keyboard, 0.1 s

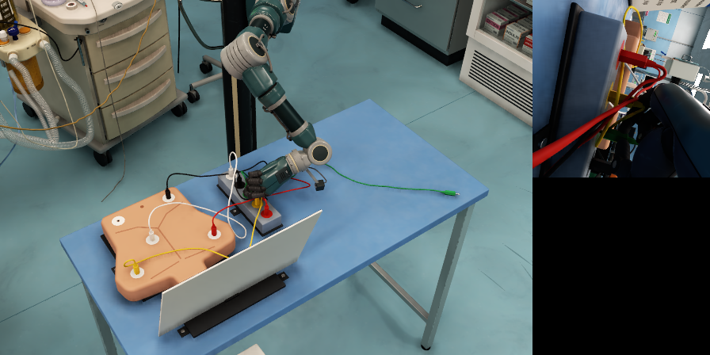R -69 1269 1288, -86 43 28, -34 -7 -94, 0, tips 15 37 105, 18 58 110, 6 45 62, -10 43 56, -22 42 51. Base. Camera 1340, -1 69 72, 100 1 0

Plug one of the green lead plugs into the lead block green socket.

> f1
